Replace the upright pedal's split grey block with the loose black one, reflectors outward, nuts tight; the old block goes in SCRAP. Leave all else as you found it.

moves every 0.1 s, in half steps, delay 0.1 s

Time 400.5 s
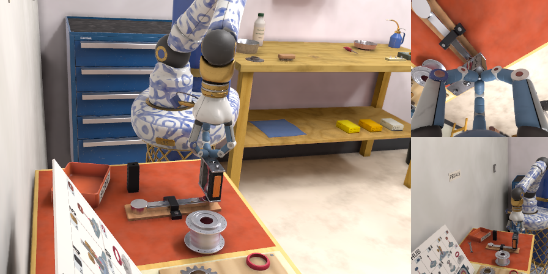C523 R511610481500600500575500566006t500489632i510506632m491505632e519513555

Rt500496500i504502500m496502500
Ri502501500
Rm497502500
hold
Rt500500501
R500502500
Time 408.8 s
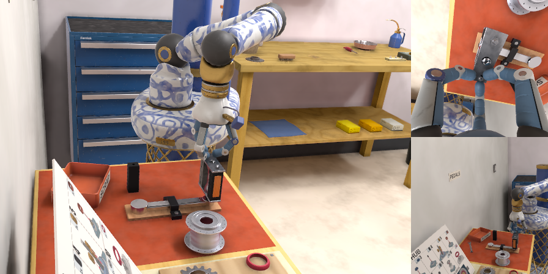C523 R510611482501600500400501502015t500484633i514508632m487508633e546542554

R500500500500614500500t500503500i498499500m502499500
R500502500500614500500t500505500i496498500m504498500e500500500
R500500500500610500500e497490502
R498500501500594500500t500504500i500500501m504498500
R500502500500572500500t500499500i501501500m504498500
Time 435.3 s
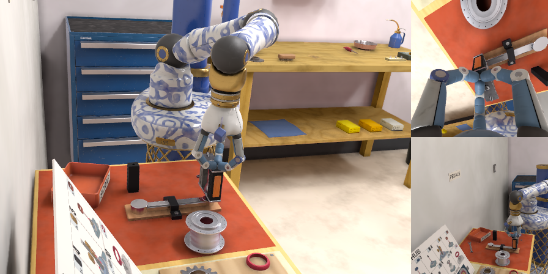C523 R515610466500600500413500549004t500490632i509505632m491506632e539544544

R500500500500388500500
R499500498500386500500
R499502498501386502500
R499500498501386502500
R499500498500386500500e490486499
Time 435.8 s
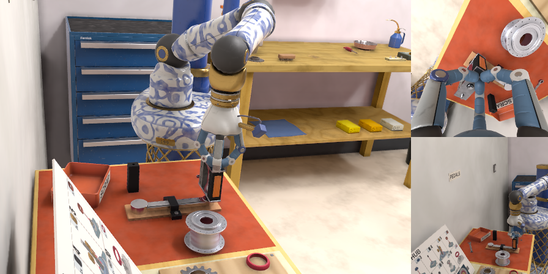C523 R515610466500600500413500451004t500490632i509505632m491505632e536538545

R500502500500386500500
R500502500501386502500
R499502498501386502500
R499502498500386500500
R500502500500388500500
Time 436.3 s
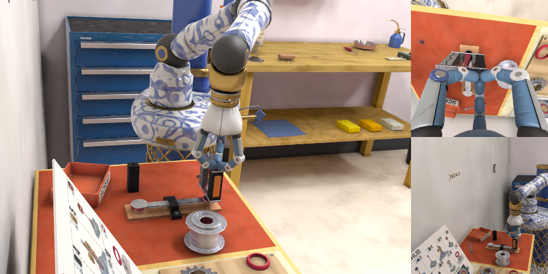C523 R515610466500600500499500400004t500490632i509505632m491505632e532533545

R500502500501386502500
R500502500501388502500
R500502500501388502500
R500502500501386502500
R500502500501386502500
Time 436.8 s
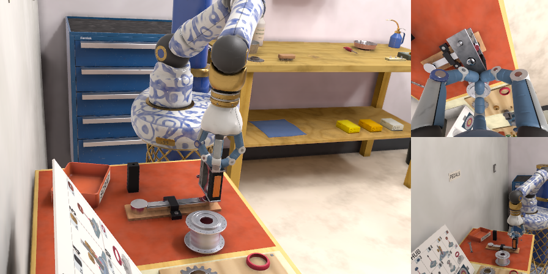C523 R515610466500600500585500447004t500490632i509505632m491505632e527527545

R500502500500384500500e490494499
R500502500500386500500e502504499
R500502500501390502500t500504497i494497496m506496495
R500502500501406502500t500501499i498499499m502499499
R500502500501438502500t500499500i501500500m499500500
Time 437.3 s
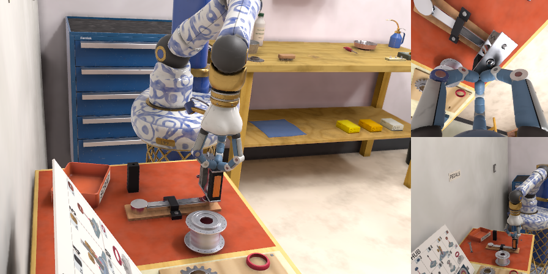C523 R515610466500600500589500545004t500490632i509505632m491505632e524525545

R500502500500508500500i501501500m499501500
R500502500499574498500t500498500i502501500m498501500
R500502500499610498500t500497500i503502500m497502500
R500500500500616500500t500496500i503502500m497502500
R500500500500616500500
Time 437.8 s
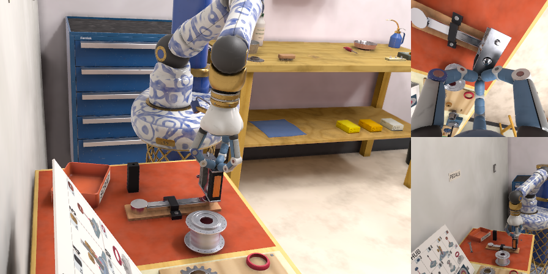C523 R515611466500600500600500507009t500487631i511506632m489507632e526526545

R500500500499614498500m498501501
R498500501499614498500t500499501i501501501
R500500500502616499500
R500500500502614499500m499500500
R500500500499614498500
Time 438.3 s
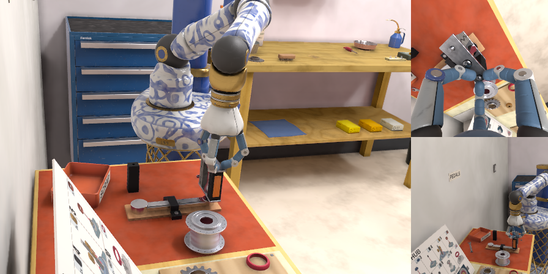C523 R515611466500600501556501417015t500485632i513508632m487508633e532533545

R500500500499614498500
R500500500500614500500
R498500501500614500500
R500500500499614498500
R500500500499614498500
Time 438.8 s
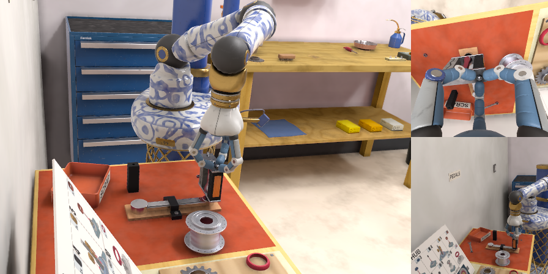C523 R515611466500600500457500410015t500485632i513508632m486508632e536539544

R500500500500614500500
R500500500500614500500
R498500501499614498500
R500500500499616498500
R500500500500614500500
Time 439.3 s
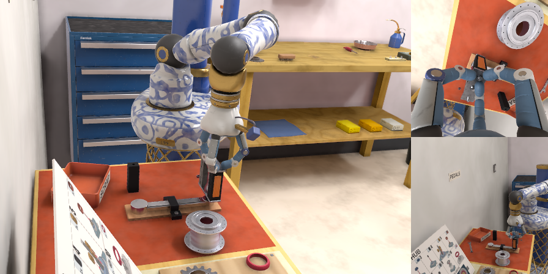C523 R515611466500600500400500492015t500485632i513508632m486508632e539545544

R500500500500614500500
R498500501499616498500t500503500i498499500m502499500e503504501
R500498500499616498500t500505500i496498500m504498500
R500498500500612500500
R500500500500592500500t500505500i496497500m504498500e498494501
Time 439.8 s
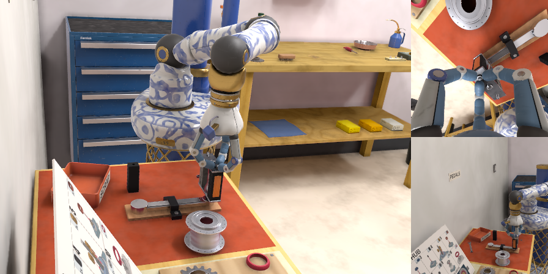C523 R515610466500600500442500582010t500488632i511507633m489507633e541548544

R500502500500570500500t500504500i496497500m504497500
R498500501500538500500t500500499i498499499m501499499
R500502500500514500500t500502497i495498496m504497496
R500502500500502500500m504498496
Rm503498497
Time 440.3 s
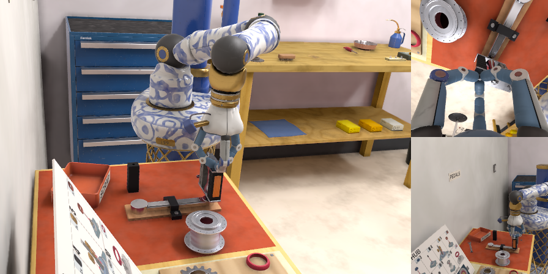C523 R515611466500600500482500598005t500490632i510505632m491505632e541548544

R500500500500492500500t500502499i496499497
R500500500500454500500
R500500500500412500500
R500500500500388500500
R500500500501384502500
